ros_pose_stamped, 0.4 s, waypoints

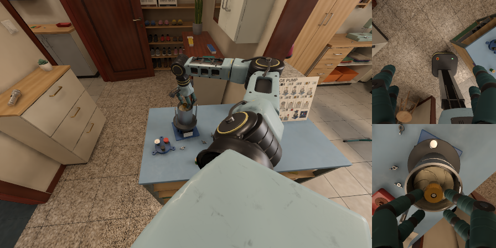R 390 -527 233, -5 -16 -99, 96 -28 0, 30, tips 19 -23 131, 19 23 131, -19 23 131, -19 -23 131. L 441 182 560, 0 0 -100, 0 -100 0, 112, tips 19 66 131, 19 -66 131, -19 -66 131, -19 66 131. Base. Head -57 50. Camera 96 -66 697, 35 -54 -77, -83 -55 0
right_pose: {position: {x: 0.3900, y: -0.5269, z: 0.2334}, orientation: {x: 0.795, y: 0.600, z: -0.069, w: 0.051}}
right_gripper: {position: 0.0299}
right_thumb: {thumb_x: 0.0189, thumb_y: -0.0230, thumb_z: 0.1314}
right_index: {index_x: 0.0186, index_y: 0.0231, index_z: 0.1313}
right_middle: {middle_x: -0.0186, middle_y: 0.0226, middle_z: 0.1312}
right_ring: {ring_x: -0.0186, ring_y: -0.0227, ring_z: 0.1313}
left_pose: {position: {x: 0.4405, y: 0.1815, z: 0.5602}, orientation: {x: -1.000, y: 0.000, z: 0.001, w: 0.001}}
left_gripper: {position: 0.1117}
left_thumb: {thumb_x: 0.0186, thumb_y: 0.0661, thumb_z: 0.1310}
left_index: {index_x: 0.0186, index_y: -0.0661, index_z: 0.1310}
left_middle: {middle_x: -0.0186, middle_y: -0.0661, middle_z: 0.1310}
left_ring: {ring_x: -0.0186, ring_y: 0.0661, ring_z: 0.1310}
base: {forward: 0.0000, left: 0.0000, turn_left: 0.000}
head: {pan: -0.988, tilt: 0.870}

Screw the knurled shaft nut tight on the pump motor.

right_pose: {position: {x: 0.4077, y: -0.5212, z: 0.2335}, orientation: {x: 0.340, y: 0.937, z: -0.030, w: 0.079}}
right_gripper: {position: 0.0297}
right_thumb: {thumb_x: 0.0189, thumb_y: -0.0234, thumb_z: 0.1314}
right_index: {index_x: 0.0186, index_y: 0.0235, index_z: 0.1313}
right_middle: {middle_x: -0.0186, middle_y: 0.0224, middle_z: 0.1312}
right_ring: {ring_x: -0.0186, ring_y: -0.0225, ring_z: 0.1313}
left_pose: {position: {x: 0.4404, y: 0.1814, z: 0.5602}, orientation: {x: -1.000, y: 0.000, z: 0.001, w: 0.001}}
base: {forward: 0.0000, left: -0.0001, turn_left: 0.000}
